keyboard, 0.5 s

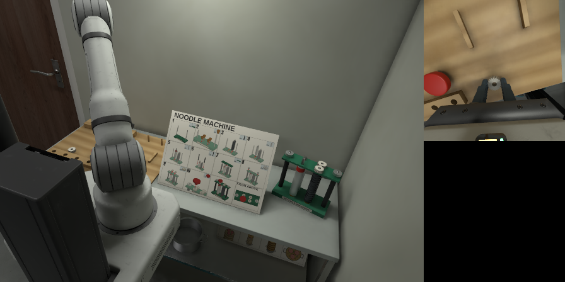R -343 769 904, 0 100 0, 83 0 -55, 28. Base. Camera 814, 4 57 82, 100 -6 0

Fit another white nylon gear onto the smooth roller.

> d39 r33 s4 x28
